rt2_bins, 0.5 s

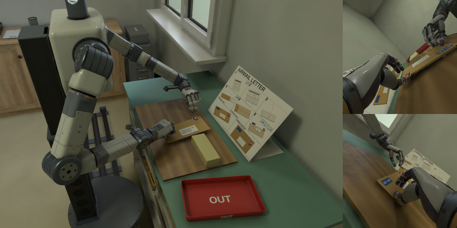R 359 -121 47, 50 28 -82, 72 40 57, 19, tips 15 30 124, 24 64 125, 7 64 126, -10 40 66, -21 39 60. L 531 -9 71, 8 -73 -68, 8 68 -73, 19, tips 15 -30 124, 23 -64 125, 6 -64 125, -10 -40 66, -21 -39 60. Base. Camera 58 -1005 854, 27 76 -60, 95 -32 2

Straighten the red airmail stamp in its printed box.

0 128 128 128 128 128 128 203 129 128 128 128 128 128 128 128 128 128 128 128 128 128 128 129 127 117 128 130 126 204 128 128 128 128 128 128 128 128 128 128 128 128 128 128 128 128 128 128
